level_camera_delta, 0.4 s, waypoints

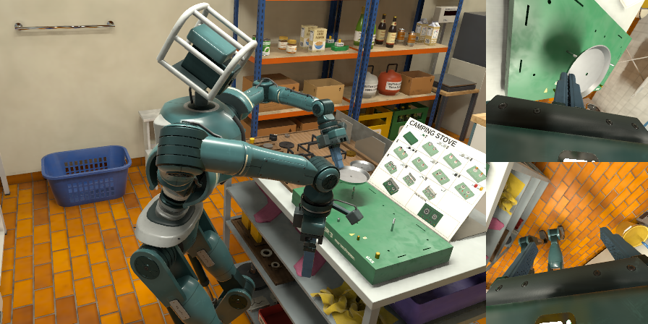R 179 626 783, 0 100 0, -23 0 -97, 110. L 365 675 1338, 29 82 -49, 43 -57 -70, 1. Base. Camera 1662, 2 45 89, 100 -4 0

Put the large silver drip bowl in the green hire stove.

R500500500 L500500500500500500499 B512495512
